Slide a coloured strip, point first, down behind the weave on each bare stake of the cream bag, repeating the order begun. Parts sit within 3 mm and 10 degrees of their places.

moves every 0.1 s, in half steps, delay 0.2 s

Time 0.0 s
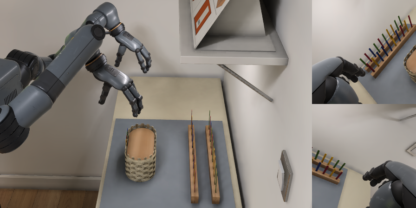C532 R478686549500600500595500468096t517487622i529606624m506607625r482607621e415659479 L482712654500600499405501531096t517513622i529394623m506393625r482393621e401728683

hold
Lm500502500
Lm500519499r501511502
Lm500544486r504542495
Li500501500m500554464r505563468
Lm500540458r503550450
Lm500517470r501522458
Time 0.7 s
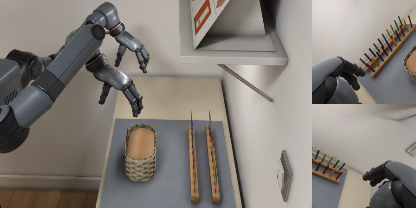C532 R478686549500600500595500468096t517487622i529606624m506607625r482607621e415659479 L482712654500600499405501531079t517513622i529395624m506439609r486439613e401728683

hold
Lm500501494r500501493
Lm500500496r500500495
Rm500498500 Lm500500497r500499496
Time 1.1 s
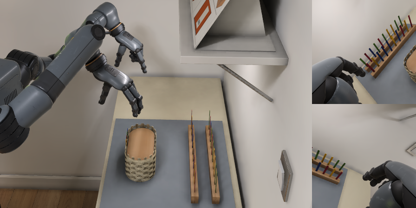C532 R478686549500600500595500468096t517487622i529606624m506607625r482607621e415659479 L482712654500600499405501531071t517513622i529395624m506456578r487461571e401728683

Rm500481499r501490501
Rm500456486r504458495
Ri500499500m500445464r505437468
Rm500460458r503450449
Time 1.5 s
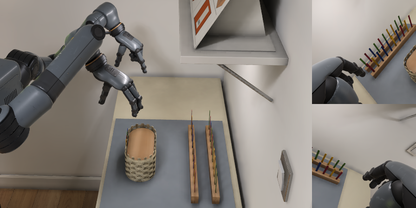C532 R478686549500600500595500468091t517487622i529606624m506583622r484589622e415659479 L482712654500600499405501531071t517513622i529395624m506456575r487460567e401728683

Rm500483470r501479455
hold
Rm500499494r500500492
Rm500500495
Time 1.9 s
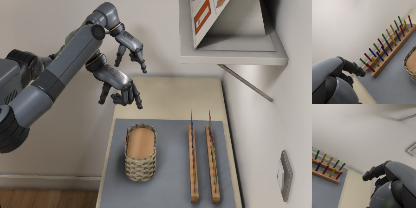C532 R478686549500600500595500468071t517487622i529605624m506544579r487540569e415659479 L482712654500600499405501531071t517513622i529395624m506456575r487460567e401728683

Rm500500497r500500499 B501500504
B503500515
B505500532
R501500503 L501500503 B508500548
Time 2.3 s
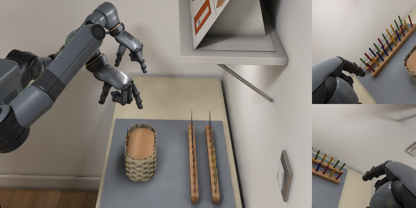C532 R478686550500600500595500470071t517487622i529605624m506544575r487540567e416659479 L482712655501600499405501530071t517513622i529395624m506456575r487460567e399728684

R502500507 L500502506 B510501559
B512501567
L497500501 B513501571
B513501572
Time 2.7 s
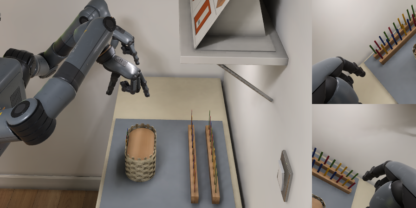C532 R485686571500600500599500486071t517487622i529605624m506544575r487540567e435659490 L470712675500600499401501514071t517513622i529395624m506456575r487460567e385728689

B513501571
B511501564
B510501554
B508500542
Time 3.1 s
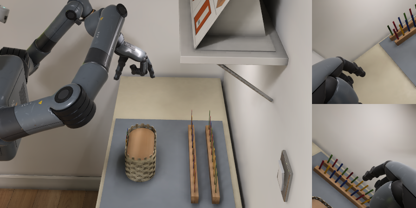C532 R488686597500600500600500507071t517487622i529605624m506544575r487540567e456659508 L452712696501600499400501493071t517513622i529395624m506456575r487460567e365728691

L501498498 B505500527
R499500496 L503500497 B502500512
R500500494
L501498496
